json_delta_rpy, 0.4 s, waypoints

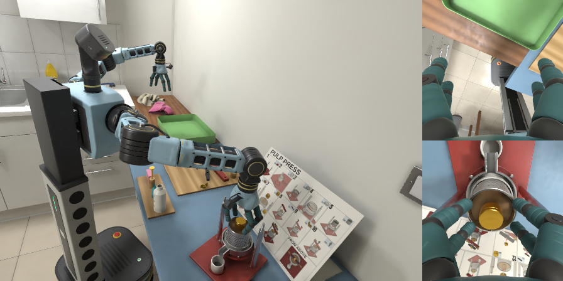R 161 -689 954, 0 0 -100, 6 100 0, 51, tips 18 -33 131, 19 33 131, -19 34 131, -19 -33 131. L 536 198 1132, 0 0 -100, 0 -100 0, 112, tips 19 66 131, 19 -66 131, -19 -66 131, -19 66 131. Base. Camera -354 -947 1508, 70 56 -45, 66 -75 10

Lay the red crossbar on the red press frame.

{"right": {"position": {"x": 9.1, "y": 9.7, "z": 57.8}, "rotation": {"roll": 0.0, "pitch": 0.0, "yaw": 1.5}, "thumb": {"thumb_x": 0.0, "thumb_y": 0.9, "thumb_z": 0.0}, "index": {"index_x": 0.0, "index_y": 0.9, "index_z": 0.0}, "ring": {"ring_x": 0.0, "ring_y": 0.1, "ring_z": 0.1}}, "left": {"position": {"x": 0.1, "y": -0.2, "z": 0.0}}, "base": {"forward": 0.0, "left": 0.1, "turn_left": 0.0}}
